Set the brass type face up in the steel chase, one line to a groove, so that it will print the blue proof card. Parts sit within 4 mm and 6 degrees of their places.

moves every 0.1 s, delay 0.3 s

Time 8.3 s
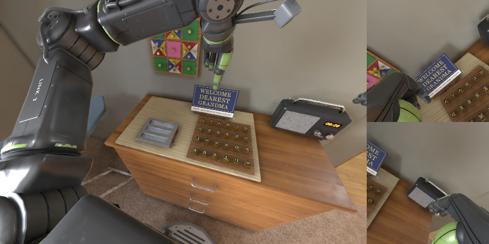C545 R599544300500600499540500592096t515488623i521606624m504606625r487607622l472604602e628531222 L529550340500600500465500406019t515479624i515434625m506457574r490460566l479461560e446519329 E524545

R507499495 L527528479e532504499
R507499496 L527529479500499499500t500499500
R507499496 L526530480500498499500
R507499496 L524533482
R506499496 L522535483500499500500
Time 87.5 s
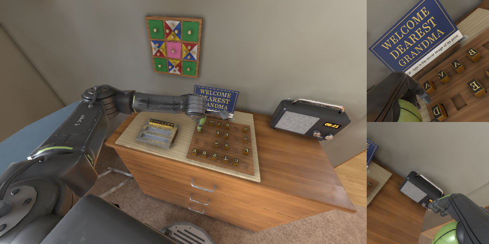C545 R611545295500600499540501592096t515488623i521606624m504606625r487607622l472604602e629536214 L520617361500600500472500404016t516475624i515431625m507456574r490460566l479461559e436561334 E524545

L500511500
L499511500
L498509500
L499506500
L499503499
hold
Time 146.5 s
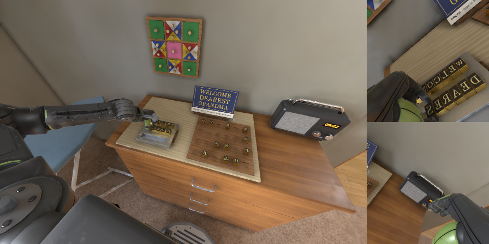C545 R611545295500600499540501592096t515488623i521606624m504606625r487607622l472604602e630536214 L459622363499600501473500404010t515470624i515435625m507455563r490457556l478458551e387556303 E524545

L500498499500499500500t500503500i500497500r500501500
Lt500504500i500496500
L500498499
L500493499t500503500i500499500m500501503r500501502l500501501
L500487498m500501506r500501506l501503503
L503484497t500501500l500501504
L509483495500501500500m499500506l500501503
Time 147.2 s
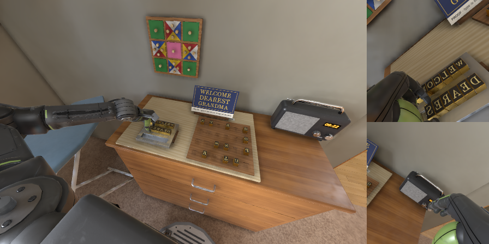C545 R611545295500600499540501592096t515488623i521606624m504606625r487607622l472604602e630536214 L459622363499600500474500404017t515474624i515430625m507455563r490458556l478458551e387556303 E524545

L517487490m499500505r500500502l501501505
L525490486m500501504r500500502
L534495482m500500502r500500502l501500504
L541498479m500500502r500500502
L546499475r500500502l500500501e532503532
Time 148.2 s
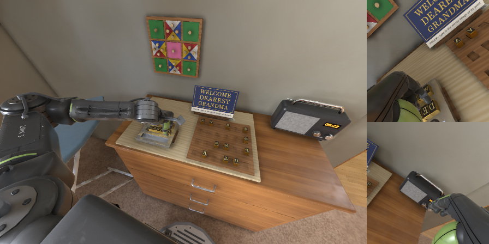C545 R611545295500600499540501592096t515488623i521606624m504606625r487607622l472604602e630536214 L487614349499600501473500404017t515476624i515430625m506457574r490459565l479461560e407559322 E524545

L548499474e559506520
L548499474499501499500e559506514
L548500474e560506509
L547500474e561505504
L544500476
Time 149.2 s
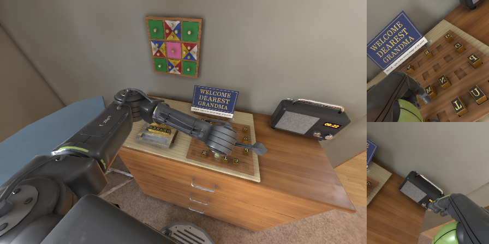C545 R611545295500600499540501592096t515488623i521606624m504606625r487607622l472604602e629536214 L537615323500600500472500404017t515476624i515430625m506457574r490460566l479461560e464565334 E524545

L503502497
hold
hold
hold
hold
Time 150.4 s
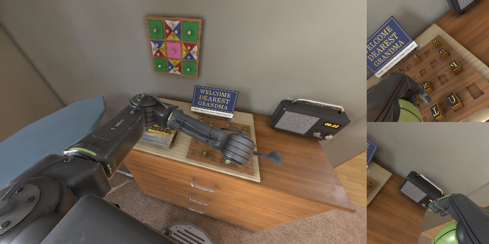C545 R611545295500600499540501592096t515488623i521606624m504606625r487607622l472604602e629536214 L543617320500600500472500404017t515476624i515430625m506457574r490460566l479461560e469567333 E524545

L499508502e499502500
L499510502e499502500
L499510501
L499509500
L499506499
hold
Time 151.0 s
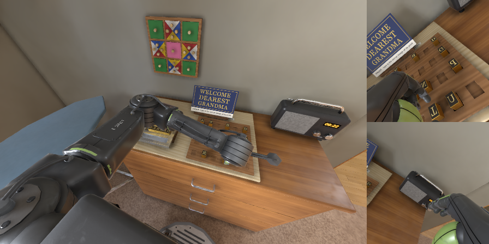C545 R611545295500600499540501592096t515488623i521606624m504606625r487607622l472604602e629536214 L543621321500600500472500404020t515477624i515429625m506456574r490460566l479461560e468569333 E524545

hold
hold
Lt500494500i500510500
hold
Lt500495500i500506500
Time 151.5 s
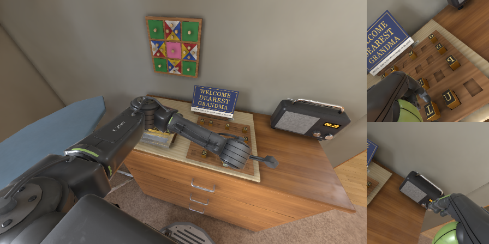C545 R611545295500600499540501592096t515488623i521606624m504606625r487607622l472604602e629536214 L543623321500600500472500404020t515477624i515428625m506456574r490460566l479461560e468570333 E524545

Lt500496500i500499499
Lt500497499i500507498
Lt501491497i502514496m500500497r500499498l500500498
Lt501485495i503520494r500500497l501500497
Lt501484495m500500497r500500497
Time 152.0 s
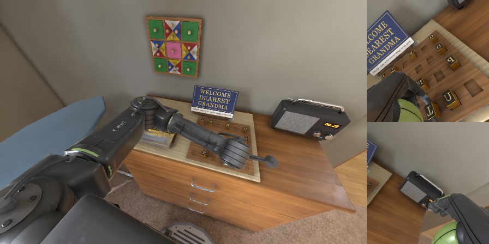C545 R611545295500600499540501592096t515488623i521606624m504606625r487607622l472604602e629536214 L543623321500600500472500404011t515472625i515434625m506456574r490460566l479461560e468570332 E524545

Lm500500497r500500497l501499497
L499498499m500500497r500500497
L499493499m500500497r500500497l500500498
L498487499500501500500m500500497r500500497l500500498
L495480501500504500500
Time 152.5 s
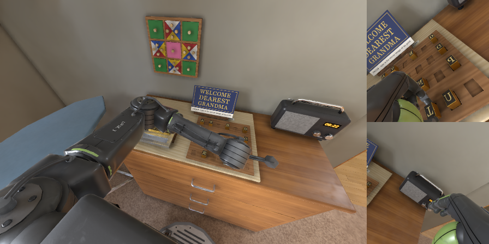C545 R611545295500600499540501592096t515488623i521606624m504606625r487607622l472604602e629536214 L543623321500600500472500404010t515471624i515436625m506456569r490460561l479460555e468570332 E524545

L492478503500507500500t502483495m500500497r500499497l500499498
L487480506500512500500
L481487509500517500500m500500497l500499498e464486507
L475492512500523499500m500499498r499499499e450488505
L469497514500529500500e437491501
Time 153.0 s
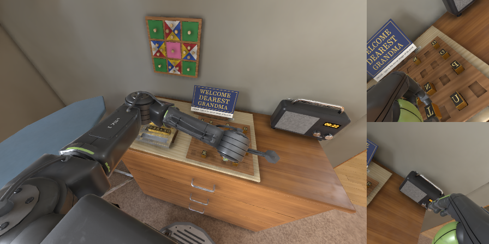C545 R611545295500600499540501592096t515488623i521606624m504606625r487607622l472604602e629536214 L540615322499600500462500408010t515472624i515437625m506456565r490459557l479460552e462565335 E524545

L465499516500533500500e433491494
L464499517500534500500r500498499l500499500
L465499516500534500500
L466499516500534500500
L468498515500533500500e460487484
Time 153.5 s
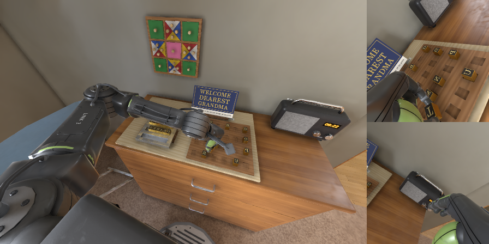C545 R611545295500600499540500592096t515488623i521606624m504606625r487607622l472604602e629536214 L525613330499600500420499440011t515472624i515437625m506455563r490458556l478459551e431559333 E524545

L470498515500531499500e470489486
L471498514500530499500e479494489
L471499514500530500500e486500492
L470499513500530500500e492502495
L468499514500532500500e495502497
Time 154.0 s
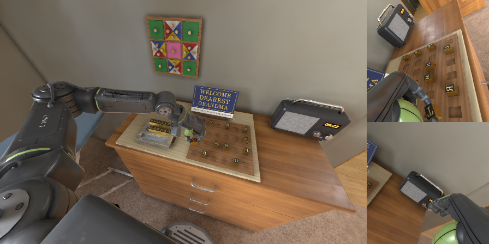C545 R611545295500600499540501592096t515488623i521606624m504606625r487607622l472604602e629536214 L508613338500600500400500493011t515472624i515437625m506455563r490457556l478458551e411554325 E524545

L466499515500535500500
L466498515500536500500
L465498515500536500500
L465499515500536500500
L465499516500536500500
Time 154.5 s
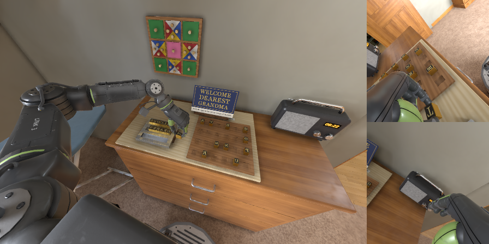C545 R611545295500600499540501592096t515488623i521606624m504606625r487607622l472604602e630536214 L491613347500600500414500550011t515472624i515437625m506455563r490457556l478458551e409556324 E524545

L466499516500536501500e517498509
L465500516501536501500e517496509
L465499516501536501500e517498508
L465499515501536501500e516498508
L468500514501533501500e513497506
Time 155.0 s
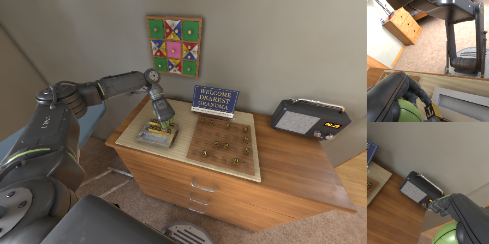C545 R611544295500600499540501592096t515488623i521606624m504606625r487607622l472604602e629536214 L472612356501600500462501592011t515472624i515437625m506455563r490457556l478458551e416555327 E524545

L472502513501529502500e510497504
L478502510501524502500e508493504
L483504508501518502500e507493504
L488502505500512501500
L493501503500507501500
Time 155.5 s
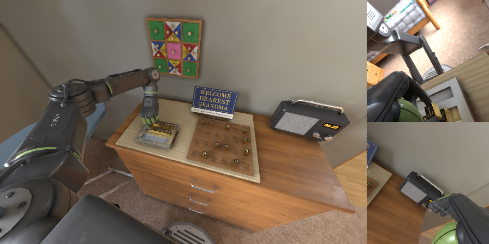C545 R611545295500600499540501592096t515488623i521606624m504606625r487607622l472604602e630536213 L457614363501600500516500599011t515472624i515437625m506455563r490457556l478458551e421555330 E524545

L497502500
hold
hold
hold
hold
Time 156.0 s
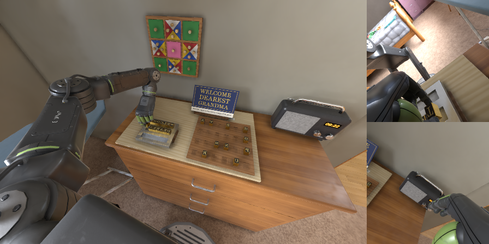C545 R611544295500600499540501592096t515488623i521606624m504606625r487607622l472604602e629536214 L453615365500600500528500596011t515472624i515437625m506455563r490457556l478458551e422553330 E524545

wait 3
L500499499501500499500
L500500499
L499501499501500498500
L499503499
L499504499
L500504499
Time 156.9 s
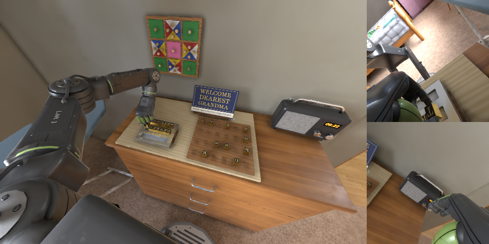C545 R611544295500600499540501592096t515488623i521606624m504606625r487607622l472604602e629536214 L453615365501600501528499596011t515472624i515437625m506455563r490457556l478458551e421553330 E524545

L500504499
L500505499
L499505499
L499504499
L500504499
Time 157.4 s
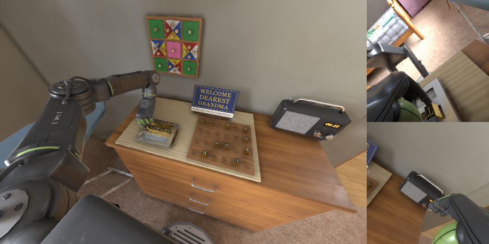C545 R611544295500600499540501592096t515488623i521606624m504606625r487607622l472604602e629536214 L453618365502600501528499596011t515472624i515437625m506455563r490457556l478458551e421555330 E524545

L500503499
L500502499
L500501499
L500501499
hold
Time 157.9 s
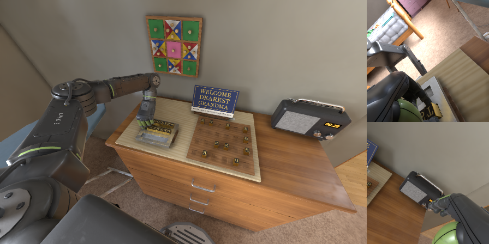C545 R611544295500600499540501592096t515488623i521606624m504606625r487607622l472604602e630536214 L453621365502600501528499596011t515472624i515437625m506455563r490457556l478458551e421556330 E524545

hold
hold
Lt500491498i501509498
Lt499500500i500501500
Lt500502500i500498500
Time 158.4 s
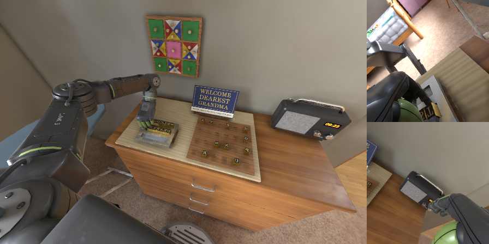C545 R611544295500600499540501592096t515488623i521606624m504606625r487607622l472604602e630536214 L453621365502600501528499596012t515473624i515436626m506455563r490457556l478458551e421556330 E524545

Lt500503500i500497500
hold
L499498499
L499493499i500498500m500501504r500501502l500500502
L500487499m500500506r500502506l501502505
L503484498500497500500r500501504l501503504
L508484497500494500500m500500502r500503504l501502504
L516487496500488500500m500500502r500502504l500500503
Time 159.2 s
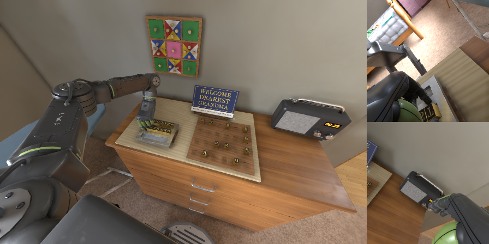C545 R611544295500600499540501592096t515488623i521606624m504606625r487607622l472604602e629536214 L453620365502600501528499596016t515475624i515432626m506456565r490458557l478458552e421555330 E524545

L523490495500483500500m500500502l500500503e507495504
L532494494499476500500m500500502
L539497493499471500500m500500502r500500502
L543500491499468500500m500500502l500500501
L545499491500466500500m500500502r500499501
